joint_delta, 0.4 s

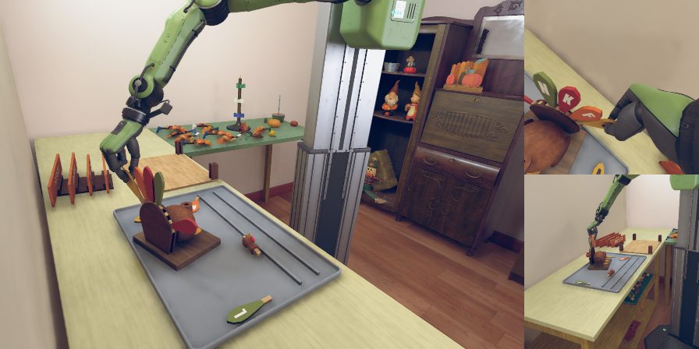R joints -60 71 58 7 123, 122 -714 188, 0 11 -99, 54 -83 -9, 0, tips 16 39 123, 17 54 125, 7 45 63, -10 43 56. Torso joints 931. Base. Camera 884 -602 495, -88 28 -37, 28 96 6

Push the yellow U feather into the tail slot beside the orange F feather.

R507492518477493500t504525488i505474487r500500500 B500500500
